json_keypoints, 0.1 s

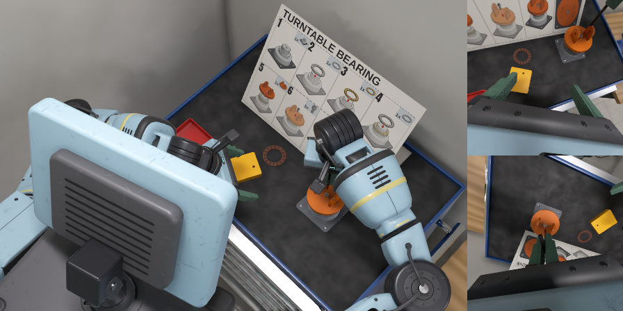R 480 -168 177, 0 -1 -100, -32 95 -1, 5. L 416 10 121, 44 -41 -80, -68 -74 0, 106. Base. Camera -36 -322 1332, 35 28 -89, 53 -85 -6
{"right": {"points": [479.4, -167.2, 297.0, 483.9, -180.0, 177.2, 475.9, -156.7, 176.9]}, "left": {"points": [363.2, 58.2, 217.5, 373.0, -37.0, 121.4, 458.6, 56.0, 121.2]}, "base": [0.0, 0.0, 0.000]}

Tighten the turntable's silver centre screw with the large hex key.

{"right": {"points": [479.3, -167.3, 287.0, 483.2, -178.0, 167.2, 476.6, -158.7, 166.9]}, "left": {"points": [363.2, 57.9, 217.7, 373.0, -37.1, 121.5, 458.5, 55.9, 121.3]}}
